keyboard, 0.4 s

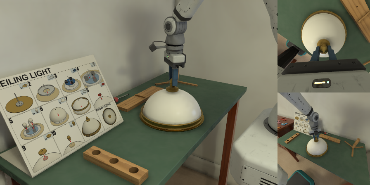R 138 339 980, 1 100 1, -22 0 98, 27. Base. Camera 497, 0 37 93, 100 1 0

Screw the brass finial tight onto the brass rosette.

> e37 z15
